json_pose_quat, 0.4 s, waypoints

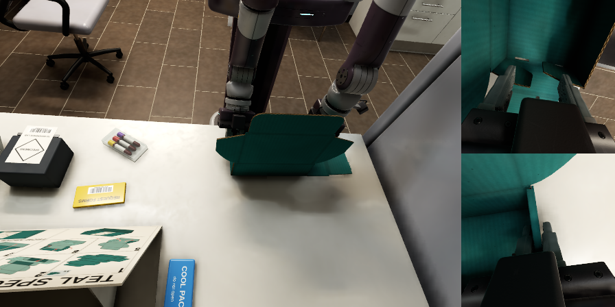R 484 -123 39, 62 -3 -78, 6 -99 9, 16. L 461 96 81, 3 -8 -100, -100 -6 -2, 66. Base. Camera 872 -184 607, -56 8 -83, 0 99 10
{"right": {"position": [0.484, -0.123, 0.039], "rotation": [0.032, 0.944, 0.041, 0.327], "gripper": 0.016}, "left": {"position": [0.461, 0.096, 0.081], "rotation": [0.021, 0.727, -0.686, 0.037], "gripper": 0.066}, "base": [0.000, 0.000, 0.000]}

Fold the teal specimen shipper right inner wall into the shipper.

{"right": {"position": [0.486, -0.124, 0.036], "rotation": [0.035, 0.944, 0.042, 0.326], "gripper": 0.014}, "left": {"position": [0.456, 0.096, 0.071], "rotation": [0.023, 0.727, -0.686, 0.033], "gripper": 0.067}}
